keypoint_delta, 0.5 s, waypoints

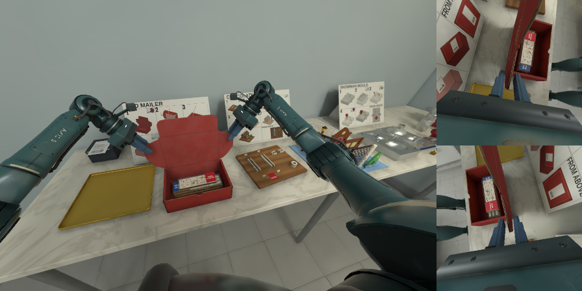R 48 324 509, -57 81 -14, -25 -1 97, 19. L -257 329 427, 57 81 14, 26 -1 -97, 19. Base. Camera 1317, 0 59 81, 100 0 0

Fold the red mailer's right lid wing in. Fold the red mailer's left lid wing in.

R501500492495500514501500504 L502500493499500516498500503 B500500500
